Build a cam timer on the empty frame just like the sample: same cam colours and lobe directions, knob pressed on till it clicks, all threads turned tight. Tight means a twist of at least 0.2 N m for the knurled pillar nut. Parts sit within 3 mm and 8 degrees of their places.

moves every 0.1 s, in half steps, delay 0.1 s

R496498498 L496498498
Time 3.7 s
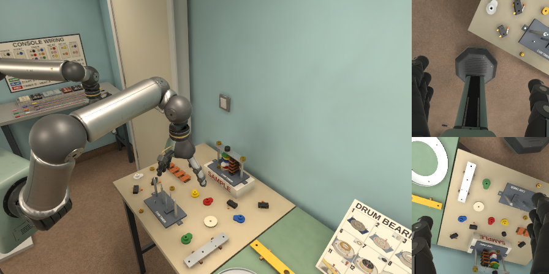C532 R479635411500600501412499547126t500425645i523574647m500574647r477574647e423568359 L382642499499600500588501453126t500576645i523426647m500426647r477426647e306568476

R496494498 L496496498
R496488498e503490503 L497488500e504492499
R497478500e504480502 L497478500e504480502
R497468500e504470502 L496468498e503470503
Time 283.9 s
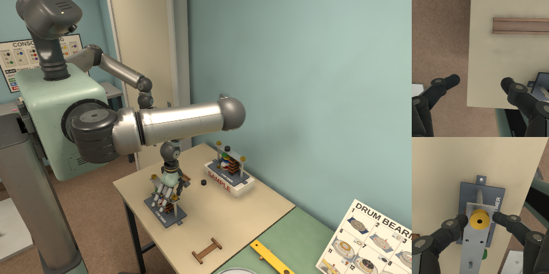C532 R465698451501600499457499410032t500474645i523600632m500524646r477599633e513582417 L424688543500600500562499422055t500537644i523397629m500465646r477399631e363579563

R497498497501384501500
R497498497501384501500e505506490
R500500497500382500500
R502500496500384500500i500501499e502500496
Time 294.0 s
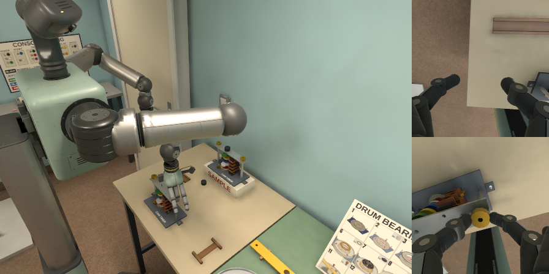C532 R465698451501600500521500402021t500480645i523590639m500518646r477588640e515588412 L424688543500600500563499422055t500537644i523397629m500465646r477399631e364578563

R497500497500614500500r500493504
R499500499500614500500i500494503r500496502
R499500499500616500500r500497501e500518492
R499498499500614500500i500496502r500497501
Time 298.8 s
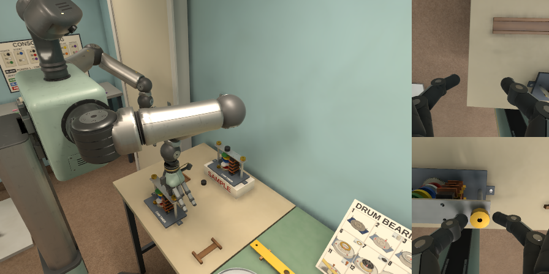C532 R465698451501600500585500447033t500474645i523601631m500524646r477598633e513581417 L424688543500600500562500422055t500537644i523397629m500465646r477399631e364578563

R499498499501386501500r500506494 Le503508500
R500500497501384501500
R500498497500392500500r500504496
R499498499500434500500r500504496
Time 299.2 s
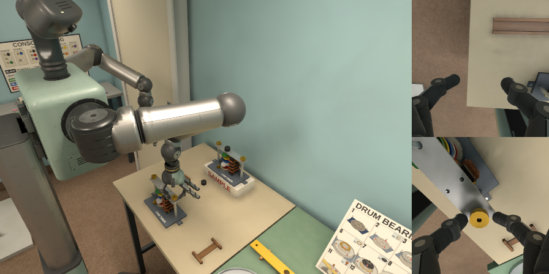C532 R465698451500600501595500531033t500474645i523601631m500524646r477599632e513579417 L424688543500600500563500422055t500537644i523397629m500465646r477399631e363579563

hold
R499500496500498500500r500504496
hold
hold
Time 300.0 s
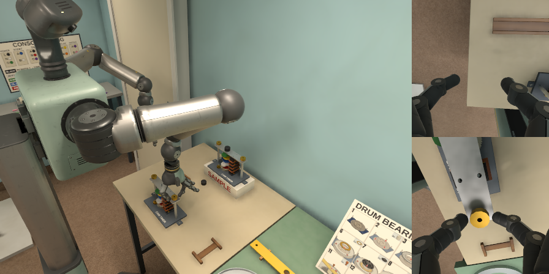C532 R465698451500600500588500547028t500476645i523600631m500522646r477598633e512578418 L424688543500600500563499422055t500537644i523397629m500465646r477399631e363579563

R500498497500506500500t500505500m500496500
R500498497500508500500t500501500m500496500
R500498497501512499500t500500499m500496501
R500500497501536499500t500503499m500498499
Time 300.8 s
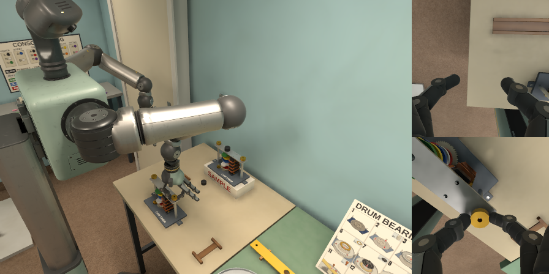C532 R465698451500600500596500472022t500479645i523595636m500518646r477598634e514584414 L424688543500600500563499422055t500537644i523397629m500465646r477399631e363579563

R499498496500614500500i500496503r500493505
R500498497500616500500i500496502r500494504
R499498496499614499500i500497502
R497498497499614499500i500497502
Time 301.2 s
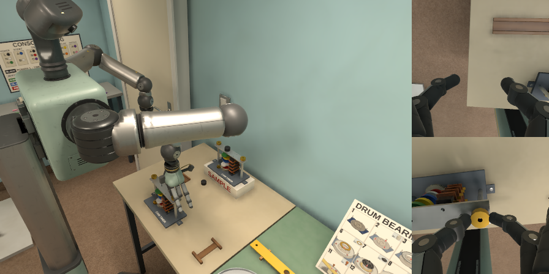C532 R465698451500600500542500409021t500479645i523589639m500518646r477586642e515588412 L424688543500600500562499422055t500537644i523397629m500465646r477399631e363579563

R497500497500616500500i500495503e500518492
R499500499501616499500i500496502r500504498
R499498499500614500500
R499498499500614500500i500497501
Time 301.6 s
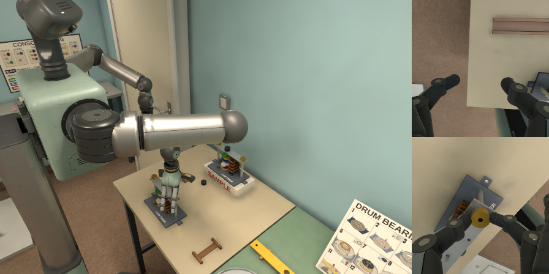C532 R465698451500600500457500410021t500480645i523585642m500519646r477587641e515592409 L424688543500600500562499422055t500537644i523397629m500465646r477399631e363579563

R499500499499614499500i500496502e502516493
R499498499500614500500t500510497i500495502r500499500
R499498499500614500500i500495502
R497500500500616500500m500484494r500498501e499510496
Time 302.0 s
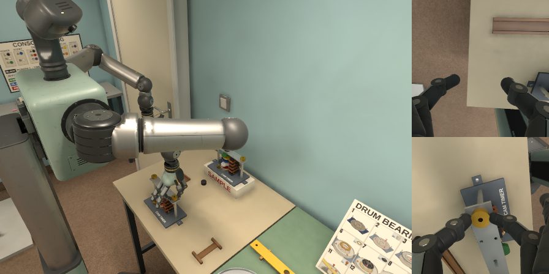C532 R465698451500600499403500475021t500480645i523580644m500519646r477587641e515597407 L424688543500600500562499422055t500537644i523397629m500465646r477399631e363579563

R499498499499614499500i500498501r500495502e500490508
R500498500500614500500
R500498500500614500500r500495502e500508492
R500498500500616500500r500495503e499496501
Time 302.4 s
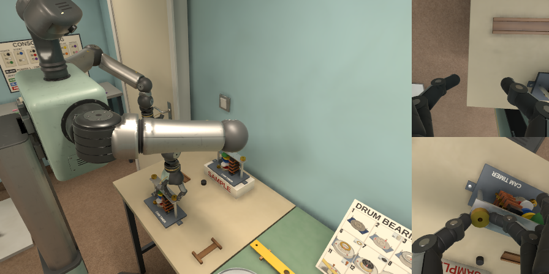C532 R465698451499600499418500558021t500479645i523578645m500518646r477582643e515597406 L424688543500600500562499422055t500537644i523397629m500465646r477399631e363579563

R500500500500614500500e500488506
R500498500500612500500
R500498500500616500500
R501500499501616499500e501518486
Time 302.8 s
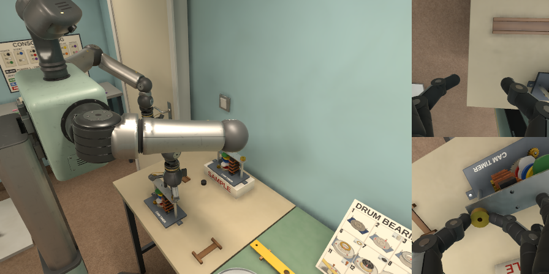C532 R464698451499600500492500600021t500479645i523578645m500518646r477578645e515598406 L424688543500600500562499422055t500537644i523397629m500465646r477399631e363579563

R501498499501614499500t500511496m500486495r500501499
R501498499500588500500
R501500499500542500500
R501500499500510500500r500499500
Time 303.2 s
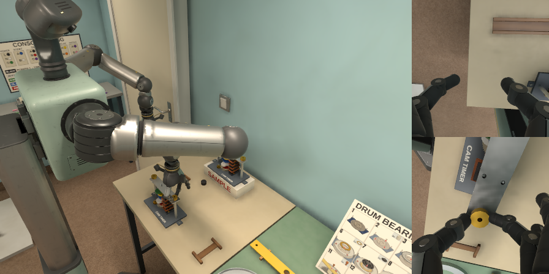C532 R465698451499600500551500586021t500479645i523578645m500518646r477579645e515600404 L424688543500600500563500422055t500537644i523397629m500465646r477399631e363579563

hold
hold
Rt500506498m500493497
R501498499500494500500t500501500m500500501r500501500
R501498499500490500500t500499500m500501500
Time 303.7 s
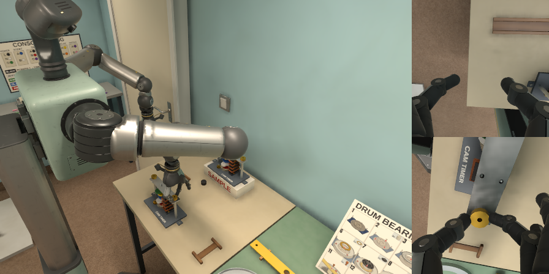C532 R465698451499600500550500586023t500478645i523578645m500518646r477578645e515600404 L424688543500600500563499422055t500537644i523397629m500465646r477399631e363579563

R499498499501482499500
R499500499501444499500t500499500m500501500e500490508
R500500497500406500500
R500498497500390500500t500497500m500504500e500482511
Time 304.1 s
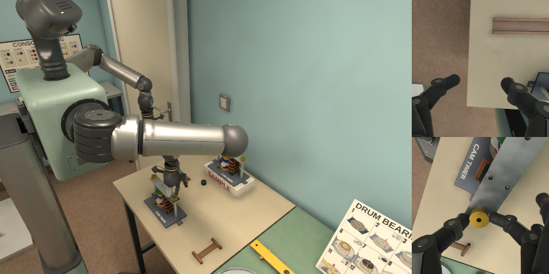C532 R465698451499600500522500598025t500476645i523578645m500519646r477579645e515599405 L424688543500600500562500422055t500537644i523397629m500465646r477399631e363579563

R497498497500386500500t500497499
R497498497500384500500e499480514
R497500497500384500500i500510495r500510495
R499500496500384500500i500514492m500501500r500514492e499478514
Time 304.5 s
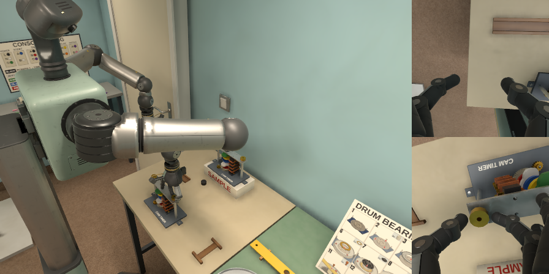C532 R465698451500600500432500573032t500474645i523580644m500523646r477580644e515595408 L424688543500600500562499422055t500537644i523397629m500465646r477399631e363579563

R499500496500386500500i500514492m500501500r500517489
R499498499501386501500i500513491r500514490
R499498496500384500500t500501500i500511492r500511492e498480513
R500498497500384500500i500509493m500501500
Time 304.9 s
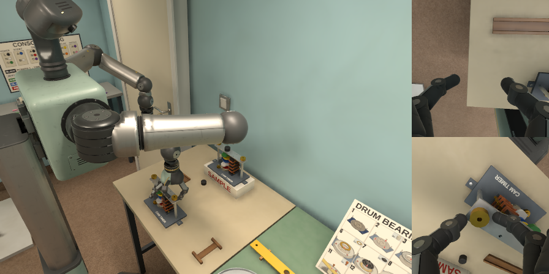C532 R464698451500600499400500495033t500473645i523597634m500524646r477599632e515590411 L424688543500600500562500422055t500537644i523397629m500465646r477399631e363579563

R500498497500384500500r500503497e498478513
R500498497500386500500
R499500496500384500500r500502498e498474515
R499500496501386501500i500501499r500503498
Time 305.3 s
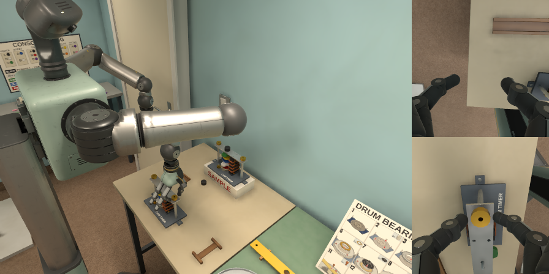C532 R465698451501600499441500419033t500474645i523602630m500524646r477599632e514585414 L424688543500600500563499422055t500537644i523397629m500465646r477399631e363579563

R500498497501386501500
R500498497500384500500r500503497e495478515
R500498497500386500500e498488507
R499498499501384501500r500501499e503500494
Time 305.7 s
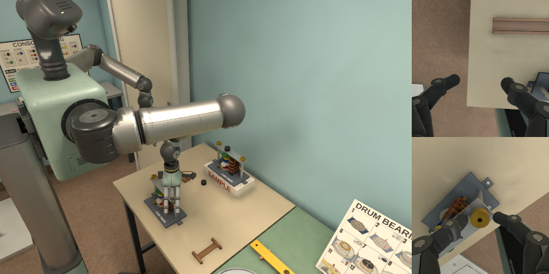C532 R465698451501600500523500403033t500474645i523603629m500524646r477602629e513581417 L424688543500600500563499422055t500537644i523397629m500465646r477399631e363579563

R500500497501384501500
R500500497500386500500e502502496
R500498497500386500500
R500500497500386500500e500498500
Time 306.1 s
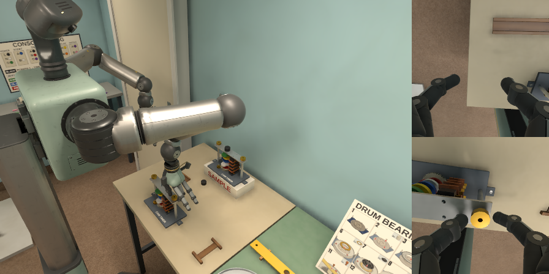C532 R465698451500600500590500456033t500474645i523603629m500524646r477603629e513581416 L424688543500600500563499422055t500537644i523397629m500465646r477399631e363579563

R500498497503386500500e505508490 Le504504502
R499498499501384501500
R500498497500394500500
R500498497500434500500
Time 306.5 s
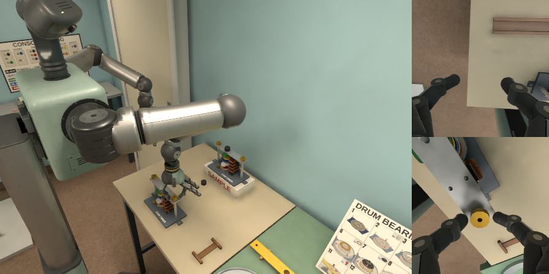C532 R465698451500600500592500538033t500474645i523603629m500524646r477603629e513580417 L424688543500600500562500422055t500537644i523397629m500465646r477399631e363579563

R497500497500478500500
hold
hold
R500498497501502501500t500501500m500499500
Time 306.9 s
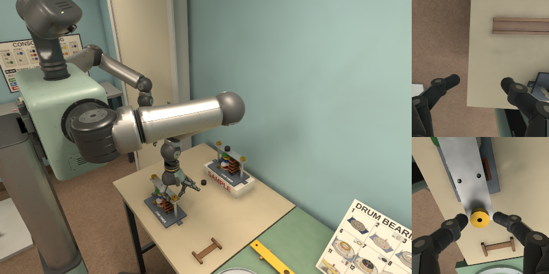C532 R465698451500600500588500547033t500474645i523603629m500524646r477603629e513580417 L424688543500600500563499422055t500537644i523397629m500465646r477399631e363579563

R500498497501504501500t500504500m500495500
R500498497500506500500t500508500m500492500
R500500497500506500500t500504500m500496500
R500500497500510500500t500506498i500498502m500491497r500498502
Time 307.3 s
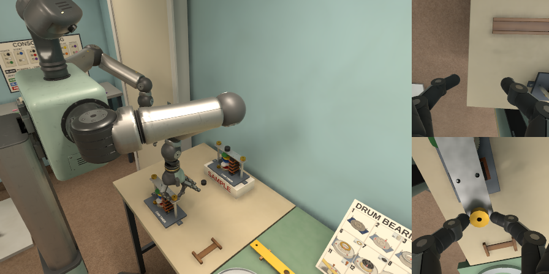C532 R465698451499600501590500544024t500478645i523603629m500519646r477603629e513580416 L424688543500600500562499422055t500537644i523397629m500465646r477399631e363579563

R500498497500520500500t500514495i500494505m500480491r500494505
R500500497500556500500t500522490m500468483
R499500499500594500500t500523489i500494505m500468482r500494505
R500498497501612499500t500524489i500494505m500467482r500494505
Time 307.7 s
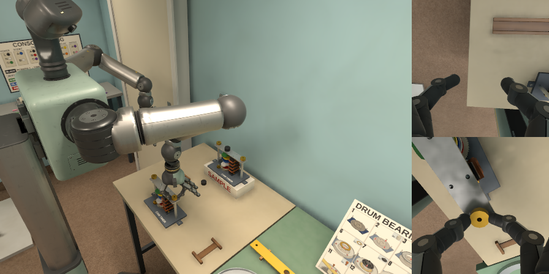C532 R465698451499600500600501503020t500479644i523597634m500517645r477597634e514583414 L424688543500600500563499422055t500537644i523397629m500465646r477399631e363579563

R500498497500614497500i500494505r500494505
R500498497499614499500i500493505r500493505
R500498497500614500500e502516490
R500498497500614500500 L500498497
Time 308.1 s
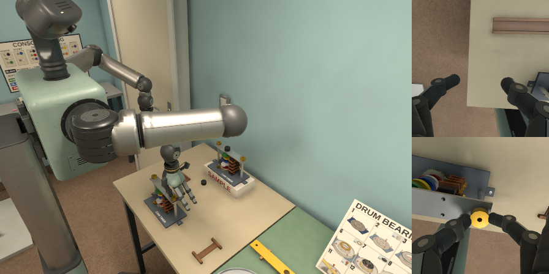C532 R465698451500600500568500426020t500479644i523590640m500517645r477590640e515588412 L424688543500600500562499422055t500537644i523397629m500465646r477399631e363579563

R500498497500614500500i500497502r500497502
R499498499501612499500i500497502r500496502
R499498499499614499500
R500498497500614500500e500514492
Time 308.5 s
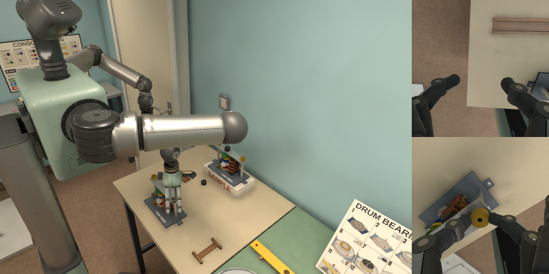C532 R465698451501600500487500401020t500480644i523587642m500517645r477585642e515593409 L424688543500600500562499422055t500537644i523397629m500465646r477399631e363579563

R500498497500614500500r500497502
R499498499500616500500r500496502
R499498499499612499500
R501498499499596499500
